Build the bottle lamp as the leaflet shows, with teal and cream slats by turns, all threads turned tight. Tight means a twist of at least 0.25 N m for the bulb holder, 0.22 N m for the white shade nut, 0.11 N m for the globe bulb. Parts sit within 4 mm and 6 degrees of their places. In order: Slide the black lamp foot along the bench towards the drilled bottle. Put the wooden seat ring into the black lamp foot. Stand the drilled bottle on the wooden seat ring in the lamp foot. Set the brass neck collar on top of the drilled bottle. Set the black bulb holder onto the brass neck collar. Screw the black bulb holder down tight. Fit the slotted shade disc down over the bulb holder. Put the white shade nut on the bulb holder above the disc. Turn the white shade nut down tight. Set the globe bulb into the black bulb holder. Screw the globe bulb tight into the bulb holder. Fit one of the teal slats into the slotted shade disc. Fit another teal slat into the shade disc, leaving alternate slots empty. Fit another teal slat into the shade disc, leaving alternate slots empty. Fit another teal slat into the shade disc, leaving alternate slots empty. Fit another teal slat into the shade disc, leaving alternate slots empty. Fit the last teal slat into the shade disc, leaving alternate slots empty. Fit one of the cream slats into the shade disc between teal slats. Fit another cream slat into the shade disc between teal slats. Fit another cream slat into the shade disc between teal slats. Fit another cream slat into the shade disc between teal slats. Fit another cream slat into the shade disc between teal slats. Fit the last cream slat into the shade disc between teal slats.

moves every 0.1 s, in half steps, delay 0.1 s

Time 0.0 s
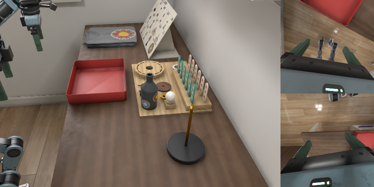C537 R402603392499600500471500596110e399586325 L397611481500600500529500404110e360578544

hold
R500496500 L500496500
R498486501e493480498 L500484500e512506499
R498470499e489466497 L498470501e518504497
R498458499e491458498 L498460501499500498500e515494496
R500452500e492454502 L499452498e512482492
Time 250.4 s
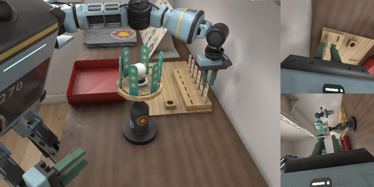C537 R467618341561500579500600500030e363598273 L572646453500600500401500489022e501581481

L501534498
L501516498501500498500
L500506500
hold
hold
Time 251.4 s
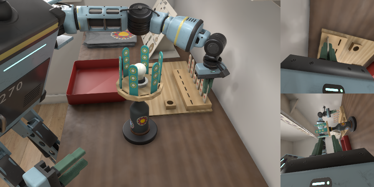C537 R467617341561500579500600500030e363598273 L572654452501600501401501489004e501585480

hold
L500482500e501484502
L500462500e500472506
L498438501e501464510
L494426500e496458518
L475426499500494500500
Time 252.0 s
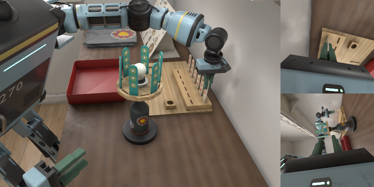C537 R467618341561500579500600500030e363598273 L572644452501600501401501489003e501578483

L449438497501488502500
L429444496499484502500
L416446496498480501500
L407446494500476500500e471458568
L403444493501476502500e469462560
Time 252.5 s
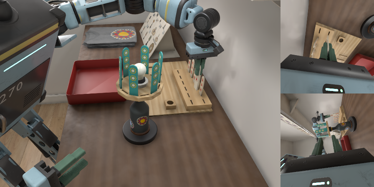C537 R467618341561500579500600500030e363598273 L555628451502600500403502475003e494566502

L401444494501476504500e468466552
L403444493499476502500e469472548
L403444493499476502500e470478543
L403442493501476502500e472476534
L403444493501478502500e472472528
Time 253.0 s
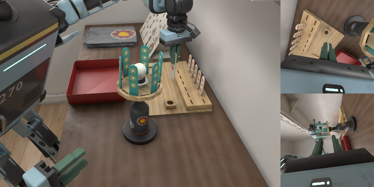C537 R467617341561500579500600500030e363598273 L529613449501600500411501454003e486558514

L403446493501478502500
L405446493501476502500
L405446493501476502500e485490514
L405448486501478502500e491492506
L403456478501482502500e501494496
